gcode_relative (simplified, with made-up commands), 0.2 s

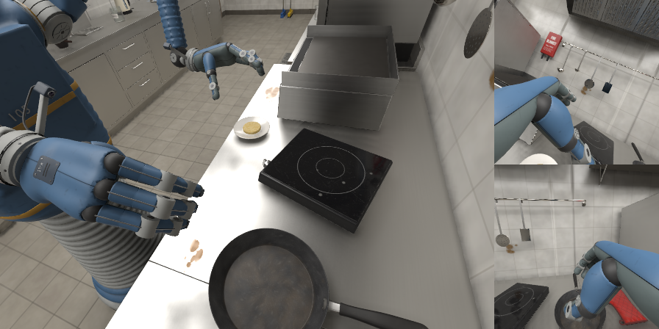R 722 -94 310, 52 44 -73, 85 -38 38, 86, tips 27 17 198, 37 128 200, 7 130 200, -22 130 194. L 619 438 252, 70 -62 -37, -72 -58 -39, 154, tips 26 17 196, 37 -167 199, 7 -168 200, -22 -169 194. Camera 972 -291 640, -31 63 -72, 93 35 -10

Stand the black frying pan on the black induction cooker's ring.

T1 G91 G1 X5.9 Y-12.7 Z-47.5 A-7.9 B-0.8 C5.0 S67.8
T1 M100 (thumb) 0.0 5.3 0.0
T1 M100 (index) 0.0 -7.1 0.1
T1 M100 (middle) 0.0 -7.5 0.1
T1 M100 (ring) 0.0 -7.6 0.0
